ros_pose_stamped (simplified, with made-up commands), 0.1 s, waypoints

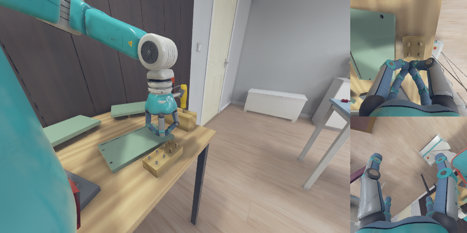R 305 -457 530, 0 0 -100, 0 100 0, 126, tips 0 -73 123, 72 0 123, 0 72 123, -72 0 123. L 323 308 90, -1 0 -100, 78 -62 -1, 5, tips 0 10 119, 6 0 118, 0 -8 119, -6 0 118. Base. Head 46 26. Camera 141 66 291, 63 65 -43, 72 -70 0
right_pose: {position: {x: 0.3053, y: -0.4575, z: 0.5296}, orientation: {x: 0.000, y: -1.000, z: 0.000, w: 0.000}}
right_gripper: {position: 0.1261}
right_thumb: {thumb_x: 0.0000, thumb_y: -0.0726, thumb_z: 0.1232}
right_index: {index_x: 0.0724, index_y: 0.0000, index_z: 0.1233}
right_middle: {middle_x: 0.0000, middle_y: 0.0724, middle_z: 0.1233}
right_ring: {ring_x: -0.0724, ring_y: 0.0000, ring_z: 0.1233}
left_pose: {position: {x: 0.3226, y: 0.3081, z: 0.0899}, orientation: {x: -0.901, y: -0.433, z: 0.003, w: 0.003}}
left_gripper: {position: 0.0053}
left_thumb: {thumb_x: 0.0000, thumb_y: 0.0104, thumb_z: 0.1188}
left_index: {index_x: 0.0065, index_y: 0.0000, index_z: 0.1181}
left_middle: {middle_x: 0.0000, middle_y: -0.0083, middle_z: 0.1187}
left_ring: {ring_x: -0.0065, ring_y: 0.0000, ring_z: 0.1181}
base: {forward: 0.0000, left: 0.0000, turn_left: 0.000}
head: {pan: 0.799, tilt: 0.448}

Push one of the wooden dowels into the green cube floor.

right_pose: {position: {x: 0.3050, y: -0.4578, z: 0.5295}, orientation: {x: 0.000, y: -1.000, z: 0.000, w: 0.000}}
right_index: {index_x: 0.0723, index_y: 0.0000, index_z: 0.1233}
right_ring: {ring_x: -0.0723, ring_y: 0.0000, ring_z: 0.1233}
left_pose: {position: {x: 0.3218, y: 0.3127, z: 0.0848}, orientation: {x: -0.900, y: -0.437, z: 0.003, w: 0.003}}
left_gripper: {position: 0.0198}
left_thumb: {thumb_x: 0.0000, thumb_y: 0.0169, thumb_z: 0.1226}
left_index: {index_x: 0.0170, index_y: 0.0000, index_z: 0.1229}
left_middle: {middle_x: 0.0000, middle_y: -0.0169, middle_z: 0.1235}
left_ring: {ring_x: -0.0170, ring_y: 0.0000, ring_z: 0.1229}
base: {forward: -0.0005, left: -0.0001, turn_left: 0.001}
head: {pan: 0.784, tilt: 0.448}
